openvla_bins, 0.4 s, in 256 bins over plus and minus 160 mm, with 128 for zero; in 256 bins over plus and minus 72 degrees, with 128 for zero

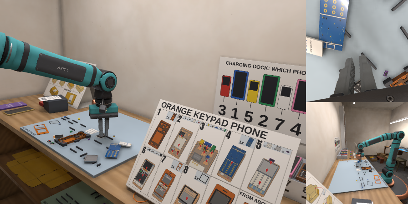R -207 129 1041, -5 96 28, -93 6 -37, 10. Base. Camera 496, 5 -96 -28

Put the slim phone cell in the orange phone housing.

145 129 130 132 136 132 103 128 128 128
